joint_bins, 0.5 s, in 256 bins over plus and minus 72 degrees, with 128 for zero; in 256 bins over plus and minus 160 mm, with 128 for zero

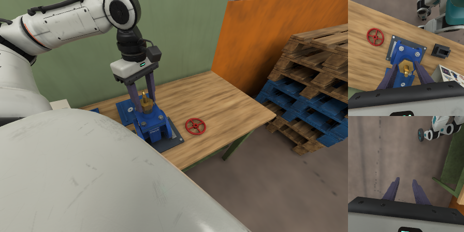R joints -8 125 1 71 126 -93 9, 382 -588 1128, 0 0 -100, 40 92 0, 45. L joints 140 81 -119 129 108 -101 144, 309 338 1032, 0 0 -100, -100 -9 0, 60. Torso joints 360. Base. Head 40 49. Camera 130 50 1326, 50 43 -75, 64 -76 0

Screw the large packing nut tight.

128 128 128 128 128 128 128 91 128 128 128 128 128 128 129 76 128 128 128 128 128 128
